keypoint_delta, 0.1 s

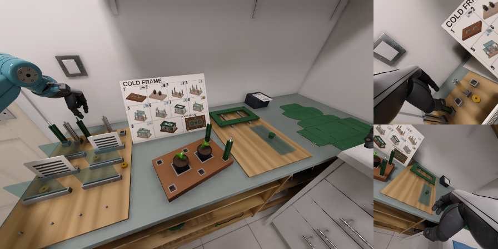R 457 220 181, 0 100 0, 4 0 100, 46, tips 15 16 124, 24 77 125, 6 77 125. L -429 273 440, 0 100 2, 15 2 -99, 13, tips 15 -27 124, 15 -66 126, 6 -43 74. Base. Head 6 37. Camera 1272, 0 61 80, 100 0 0

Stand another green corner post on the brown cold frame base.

Rt500500500i500499500m500500500 L461506508504501496495500504t500500500i500500500m500500499 B500500500 E501500
